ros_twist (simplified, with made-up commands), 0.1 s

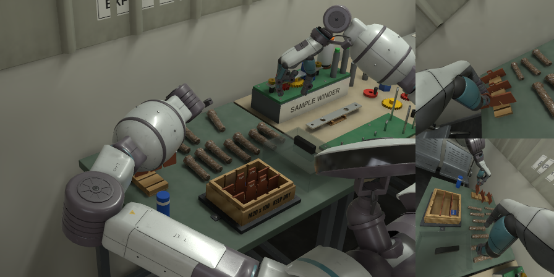R 756 -388 252, 1 0 -100, 51 86 0, 34, tips 22 21 153, 22 95 155, 8 55 93. L 866 54 154, 9 2 -100, -98 -16 -9, 0, tips 21 -47 153, 26 -65 155, 9 -54 81. Base. Camera -321 857 1126, 64 -54 -55, -63 -78 3

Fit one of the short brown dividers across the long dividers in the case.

right_twist: {linear: {x: 0.000, y: 0.000, z: 0.000}, angular: {x: 0.00, y: 0.00, z: 0.00}}
right_gripper: {position: 0.034}
right_thumb: {thumb_x: 0.000, thumb_y: 0.000, thumb_z: 0.000}
right_index: {index_x: 0.000, index_y: 0.000, index_z: 0.000}
right_middle: {middle_x: 0.000, middle_y: 0.000, middle_z: 0.000}
left_twist: {linear: {x: -0.062, y: -0.072, z: 0.119}, angular: {x: 0.03, y: 0.00, z: -0.44}}
left_gripper: {position: 0.000}
left_thumb: {thumb_x: 0.000, thumb_y: 0.000, thumb_z: 0.000}
left_index: {index_x: 0.000, index_y: 0.000, index_z: 0.000}
left_middle: {middle_x: 0.000, middle_y: -0.010, middle_z: -0.007}
cmd_vel: {linear: {x: 0.000, y: 0.000}, angular: {z: 0.00}}
